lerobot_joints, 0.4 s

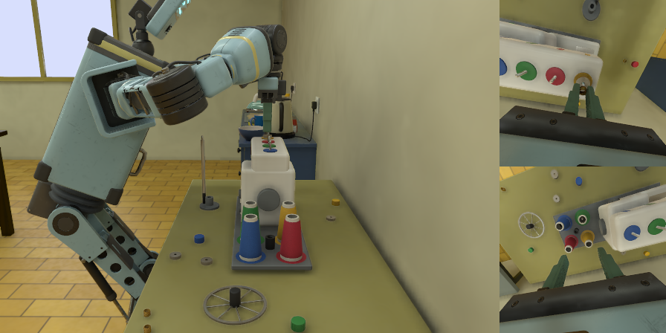R joints 130 75 -80 114 -77 110 -122, 404 -402 344, 0 0 -100, 29 96 0, 56. L joints 127 -7 -88 66 -80 95 -123, 497 -102 295, 0 0 -100, 28 96 0, 13. Torso joints 416. Base. Camera 106 -1376 517, 24 93 -27, 97 -25 0
{"right_j1.pos": 129.9, "right_j2.pos": 75.4, "right_j3.pos": -80.0, "right_j4.pos": 113.6, "right_j5.pos": -76.8, "right_j6.pos": 110.1, "right_j7.pos": -122.2, "right_grip.pos": 50, "left_j1.pos": 126.9, "left_j2.pos": -6.9, "left_j3.pos": -88.2, "left_j4.pos": 65.8, "left_j5.pos": -79.9, "left_j6.pos": 94.9, "left_j7.pos": -123.0, "left_grip.pos": 12, "t1.pos": 415.5, "forward.pos": 0.0, "left.pos": 0.0, "turn_left.pos": 0.0}

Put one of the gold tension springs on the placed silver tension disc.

{"right_j1.pos": 129.9, "right_j2.pos": 75.4, "right_j3.pos": -80.0, "right_j4.pos": 113.6, "right_j5.pos": -76.8, "right_j6.pos": 110.2, "right_j7.pos": -122.2, "right_grip.pos": 50, "left_j1.pos": 126.0, "left_j2.pos": -6.4, "left_j3.pos": -90.4, "left_j4.pos": 67.3, "left_j5.pos": -79.8, "left_j6.pos": 92.5, "left_j7.pos": -122.4, "left_grip.pos": 0, "t1.pos": 415.1, "forward.pos": 0.0, "left.pos": 0.0, "turn_left.pos": 0.0}
